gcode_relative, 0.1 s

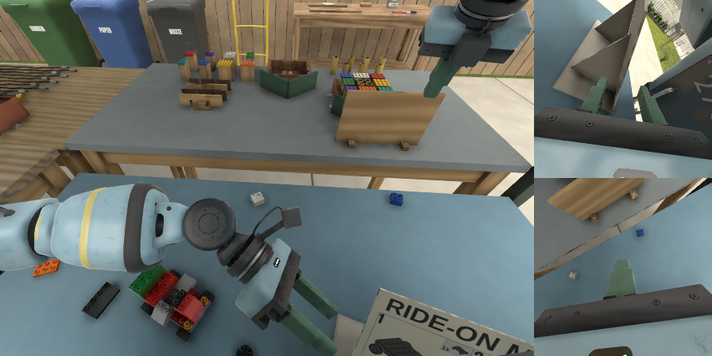R 563 -350 1111, 26 -13 -96, -44 -90 0, 0. L 266 -98 931, -60 -69 -40, -78 39 50, 50. Base. Head -7 46. Camera 200 -9 1297, 69 -8 -72, -12 -99 0

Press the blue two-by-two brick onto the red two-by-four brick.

T1 G91 G1 X0.0 Y0.0 Z0.0 A0.0 B0.0 C0.0 S0.8
